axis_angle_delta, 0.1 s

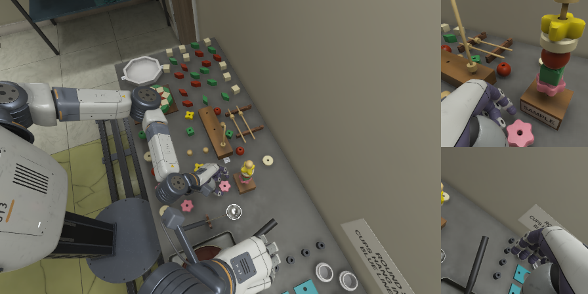R 574 -199 278, 0 0 -100, 98 20 0, 70, tips 15 5 124, 21 89 126, 4 90 126, -12 90 121, -28 92 108. L 580 29 30, 47 -26 -84, -49 -87 0, 33, tips 15 -14 124, 15 -79 125, 6 -43 74, -10 -40 66, -22 -40 59. Camera 536 -194 773, 7 44 -89, 98 -18 -1

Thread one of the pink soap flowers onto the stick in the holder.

right position: 0.0 0.0 0.0; gripper: 7.0; thumb: 0.0 0.0 0.1; index: 0.0 0.0 0.0; middle: 0.0 0.0 0.0; ring: 0.0 0.0 0.0; little: 0.0 0.0 0.0
left position: 0.0 0.0 -1.3; rotation: 0.02 -0.03 -1.00 0.1; gripper: 2.8; thumb: 0.0 -0.3 0.0; index: 0.0 0.5 0.0; middle: 0.0 0.0 0.0; ring: 0.0 0.0 -0.1; little: 0.0 0.0 0.0
